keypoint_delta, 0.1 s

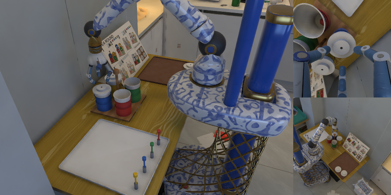R -243 631 1007, -1 100 1, -97 -1 23, 60, tips 0 -38 146, 32 19 146, -32 19 146. Base. Camera 1558, -1 60 80, 100 1 0

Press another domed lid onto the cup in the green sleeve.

R504451504505500499496501501t500500500i501500501m500499500
